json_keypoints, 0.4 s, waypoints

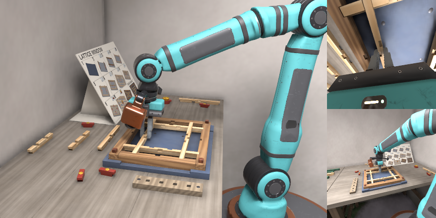R 511 105 837, 0 1 -100, -99 11 0, 14. Camera 398 1089 1264, 5 -95 -32, -100 -7 4
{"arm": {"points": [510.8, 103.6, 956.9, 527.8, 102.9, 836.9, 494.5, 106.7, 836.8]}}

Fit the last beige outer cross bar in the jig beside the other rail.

{"arm": {"points": [511.1, 103.4, 955.2, 535.6, 101.7, 835.2, 487.0, 107.2, 835.1]}}
